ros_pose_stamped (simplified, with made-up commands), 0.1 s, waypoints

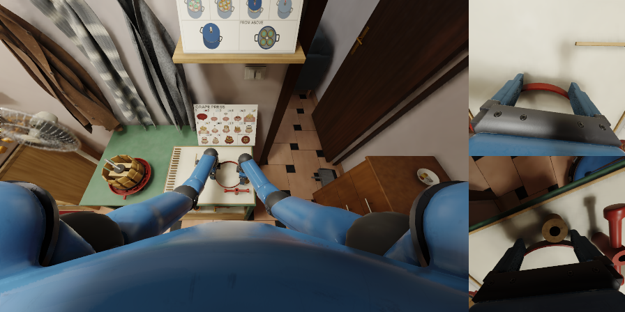R 479 -59 37, -1 -1 -100, -98 18 0, 90. L 514 130 39, 1 2 -100, 98 -17 0, 90. Base. Head 0 61. Camera 98 0 990, 49 0 -87, 0 -100 0
right_pose: {position: {x: 0.4794, y: -0.0588, z: 0.0365}, orientation: {x: 0.639, y: -0.769, z: 0.001, w: 0.005}}
right_gripper: {position: 0.0899}
left_pose: {position: {x: 0.5136, y: 0.1303, z: 0.0386}, orientation: {x: -0.766, y: -0.643, z: -0.007, w: 0.005}}
left_gripper: {position: 0.0900}
base: {forward: 0.0000, left: 0.0000, turn_left: 0.000}
head: {pan: 0.001, tilt: 1.060}

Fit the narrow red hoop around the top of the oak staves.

right_pose: {position: {x: 0.4800, y: -0.0514, z: 0.0595}, orientation: {x: 0.641, y: -0.767, z: -0.001, w: 0.002}}
right_gripper: {position: 0.0880}
left_pose: {position: {x: 0.5113, y: 0.1280, z: 0.0594}, orientation: {x: -0.766, y: -0.643, z: -0.001, w: -0.003}}
left_gripper: {position: 0.0880}
base: {forward: -0.0001, left: -0.0007, turn_left: 0.000}
head: {pan: -0.011, tilt: 1.060}
